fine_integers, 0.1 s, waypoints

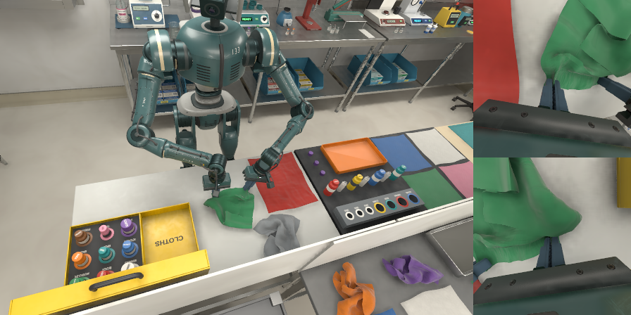R 450 -76 15, 7 -1 -100, -8 -100 0, 2. L 451 70 21, 3 -34 -94, -11 -94 33, 2. Base. Camera 961 -267 961, -57 28 -77, 30 94 13
45022,-7615,1469,31338,-1334,1122,240,45127,6991,2117,27946,-1473,752,242,0,0,0

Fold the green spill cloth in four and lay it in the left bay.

45406,-7960,5126,32116,-855,1279,82,45566,6773,5987,27911,-1497,748,53,1,68,-1
